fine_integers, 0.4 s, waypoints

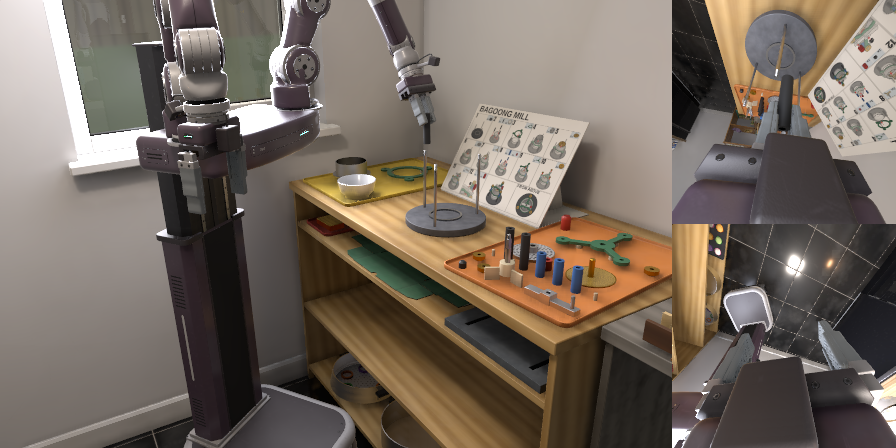R 274 -389 300, 0 0 -100, 0 -100 0, 94. L 330 428 272, 44 -25 -87, 49 87 0, 19. Base. Camera 863 -1041 572, -46 81 -36, 88 48 -5
27367,-38941,29967,-31411,0,26,9400,32971,42847,27230,6645,25440,-1804,1941,0,0,0

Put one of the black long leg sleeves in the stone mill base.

27372,-38993,29947,-31406,0,16,9400,33225,40555,25962,6766,25419,-1847,0,0,-4,-3
